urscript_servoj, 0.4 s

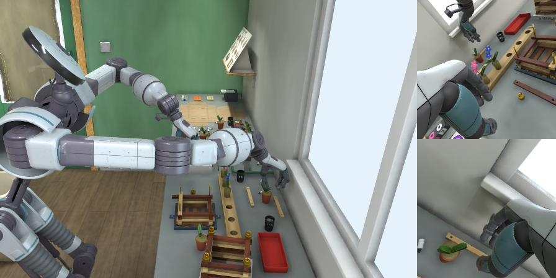R joints 118 11 -106 60 66 -56 62, 976 52 134, 0 0 -100, 100 0 0, 31, tips 21 32 154, 33 83 155, 9 84 155. L joints 141 77 -124 130 68 -47 35, 593 286 178, 0 0 -100, -90 44 0, 36, tips 22 -30 153, 34 -86 155, 9 -87 154. Torso joints 445. Base. Camera 594 -1276 976, 6 90 -42, 100 -5 3
servoj([2.0564, 0.1903, -1.8427, 1.0543, 1.1462, -0.9695, 1.0873]) # right
rq_move(190) # right
set_thumb([0.021, 0.032, 0.154]) # right
set_index([0.033, 0.083, 0.155]) # right
set_middle([0.009, 0.084, 0.155]) # right
servoj([2.4645, 1.3506, -2.1611, 2.2672, 1.1803, -0.8163, 0.6055]) # left
rq_move(178) # left
set_thumb([0.022, -0.030, 0.153]) # left
set_index([0.034, -0.086, 0.155]) # left
set_middle([0.009, -0.087, 0.154]) # left
set_torso([0.445])
set_base([0.000, 0.000, 0.0000])

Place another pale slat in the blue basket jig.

servoj([2.0015, 0.1527, -1.8361, 0.9597, 1.1347, -0.9296, 1.0495]) # right
rq_move(189) # right
set_thumb([0.021, 0.032, 0.153]) # right
set_index([0.033, 0.082, 0.154]) # right
servoj([2.4630, 1.3479, -2.1618, 2.2625, 1.1825, -0.8135, 0.6032]) # left
set_index([0.034, -0.087, 0.155]) # left
set_middle([0.009, -0.087, 0.155]) # left
set_base([0.000, 0.000, 0.0002])
